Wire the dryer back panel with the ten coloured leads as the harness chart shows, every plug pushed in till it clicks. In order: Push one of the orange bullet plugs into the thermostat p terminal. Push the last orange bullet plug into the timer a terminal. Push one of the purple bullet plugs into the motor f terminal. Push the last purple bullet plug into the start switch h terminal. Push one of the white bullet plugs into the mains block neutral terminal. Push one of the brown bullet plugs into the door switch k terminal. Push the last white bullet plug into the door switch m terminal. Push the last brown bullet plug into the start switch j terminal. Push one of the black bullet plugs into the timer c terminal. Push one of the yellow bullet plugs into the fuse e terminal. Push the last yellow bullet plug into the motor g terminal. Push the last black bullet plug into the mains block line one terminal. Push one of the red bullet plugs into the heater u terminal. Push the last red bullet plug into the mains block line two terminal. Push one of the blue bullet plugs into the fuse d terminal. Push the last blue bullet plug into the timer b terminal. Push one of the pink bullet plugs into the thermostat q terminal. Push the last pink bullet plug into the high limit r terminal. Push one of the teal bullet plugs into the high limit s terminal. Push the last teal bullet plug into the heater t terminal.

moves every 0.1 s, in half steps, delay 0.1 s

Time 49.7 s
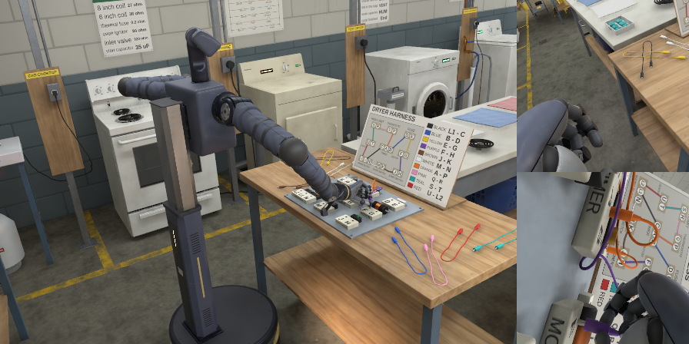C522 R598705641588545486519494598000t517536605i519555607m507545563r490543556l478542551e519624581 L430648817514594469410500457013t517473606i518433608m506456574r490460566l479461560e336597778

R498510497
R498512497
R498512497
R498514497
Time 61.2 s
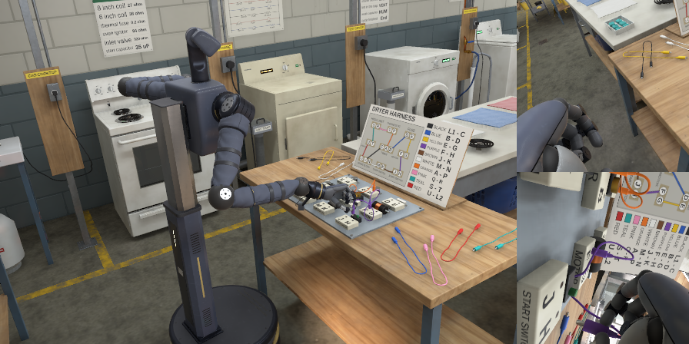C522 R575699617569546444565496576001t517535606i519556608m507546561r489544555l478543550e456663592 L430648817514594469410500457013t517473606i518433608m506456574r490460566l479461560e336597778

R500508500
R500516500
R500520500t502512493i496491494
R500518500
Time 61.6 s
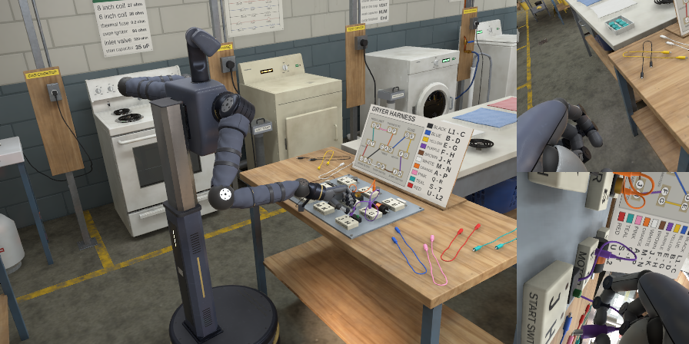C522 R575701617569546444565496576000t515535607i526553607m507546562r489544555l478542550e455665594 L430649817514594469410500457013t517473606i518433608m506456574r490460566l479461560e336597778

R500510500
Rt505512493r500500501
hold
hold
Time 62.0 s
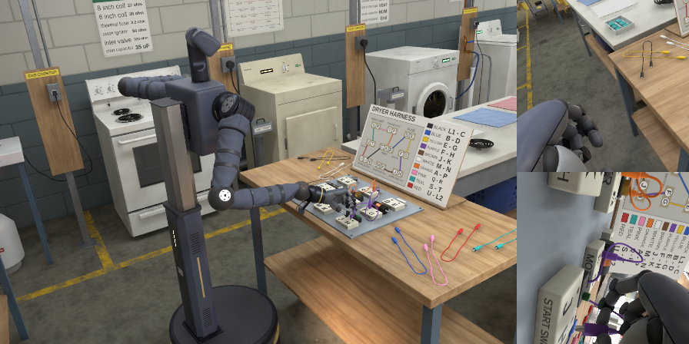C522 R575703617569546444565496576000t516535606i523555608m507546562r490544556l478542550e455666595 L430649817514594469410500457013t517473606i518433608m506456574r490460566l479461560e336597778

hold
hold
R503500500
R506500501500500497500
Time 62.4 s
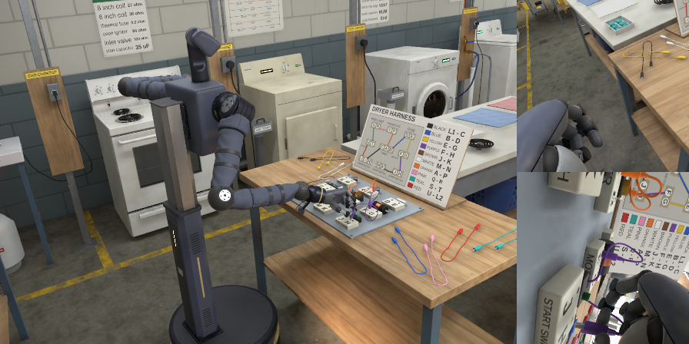C522 R575703617569546444565496576000t517535606i522555608m507546562r490544556l478542550e455666595 L430649817514594469410500457013t517473606i518433608m506456574r490460566l479461560e336597778

R507500500
R506500498502500499500
R506500501
R506500501502500499500
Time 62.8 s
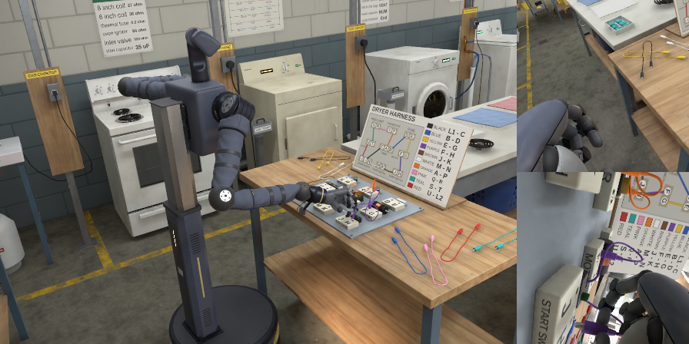C522 R577703617569545444565495576000t517535606i522555608m507546562r490544556l478542550e456667595 L430649817514594469410500457013t517473606i518433608m506456574r490460566l479461560e336597778

R506500501t504512494i498489494
R506500501
R503502500
R502506499t504512493i495489493
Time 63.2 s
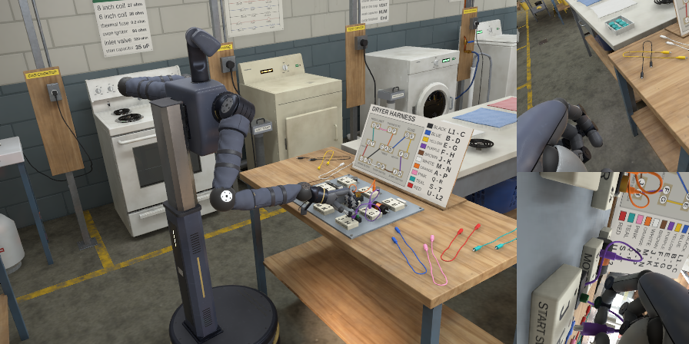C522 R578703618570545444565494576000t517535607i526554608m507546562r490544556l478542550e457667596 L430649817514594469410500457013t517473606i518433608m506456574r490460566l479461560e336597778

R500508500
R500508500t505513493
R500506500i500490494
R500508500t504514492i501489493
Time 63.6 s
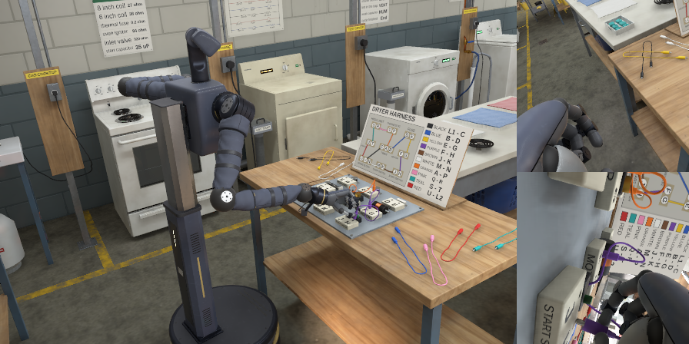C522 R578704618570545444565494576001t518535606i520555608m507546562r490544556l478542550e457668597 L430648817514594469410500457013t517473606i518433608m506456574r490460566l479461560e336597778

Rt504516490i500486490
Rt505518488i499483487
Rt506520487
Rt504522487i504481487
